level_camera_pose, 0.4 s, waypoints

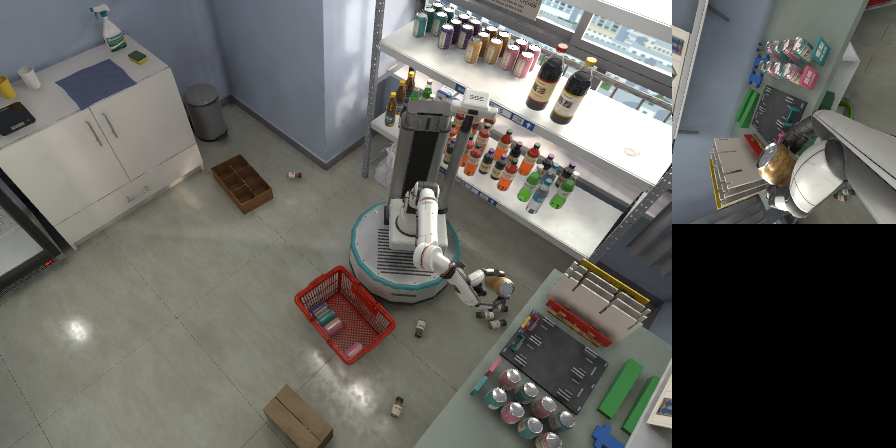R 580 1328 703, 96 13 24, 10 65 -75, 59, tips 21 26 176, 34 105 178, 9 106 178, -14 61 79, -31 60 72. Base. Camera 2333, 0 81 59, 100 -1 0
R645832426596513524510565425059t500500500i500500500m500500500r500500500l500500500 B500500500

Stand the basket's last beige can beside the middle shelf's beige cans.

R656802445590511541535535413044t503531493i499484497m499483495l501500500
